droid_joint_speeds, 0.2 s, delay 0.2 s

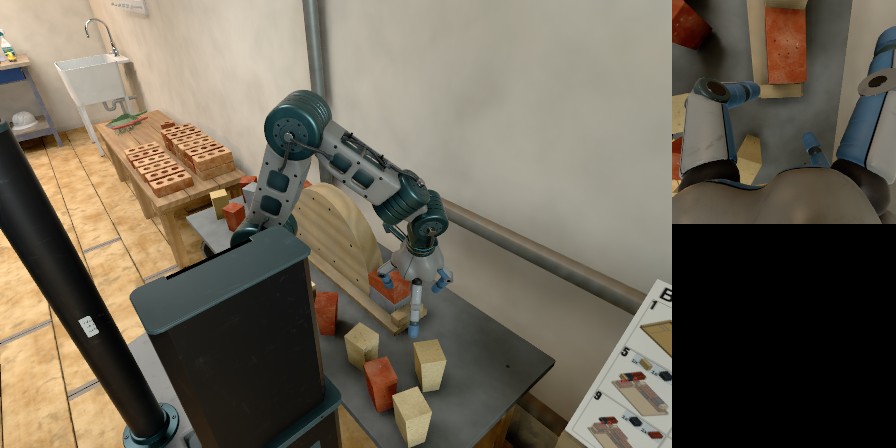R joints 84 57 16 121 -24 46 11, -95 -434 156, 24 -17 -96, -71 -70 -6, 88, tips 0 -54 157, 124 0 138, 0 53 157, -124 0 138. Torso joints 591. Base. Camera -572 113 821, 68 -48 -56, -62 -79 -7

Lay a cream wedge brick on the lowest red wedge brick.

[-0.08, -0.19, 0.26, -0.36, 0.82, 0.28, 0.73, 0.45, 0.000, 0.000, 0.000, 0.000, 0.000, 0.000, 0.000, 0.000, 0.000, 0.000, 0.000, 0.000, 0.000, 0.000, 0.000, 0.00]
